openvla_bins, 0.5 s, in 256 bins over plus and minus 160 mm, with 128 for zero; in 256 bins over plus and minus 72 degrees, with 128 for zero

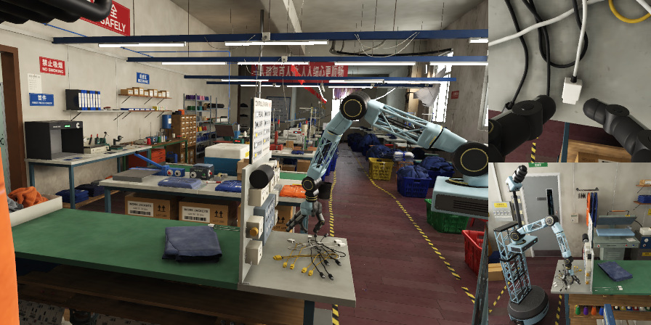R 363 365 1904, 4 94 33, -99 0 12, 28, tips 0 -27 175, 30 122 159, 0 25 178, -30 122 160. Base. Camera 702, 3 -99 -15

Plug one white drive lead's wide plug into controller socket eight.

130 96 118 127 123 128 104 128 113 128 128 129 127 128 142 128 128 129 127 128 128 128
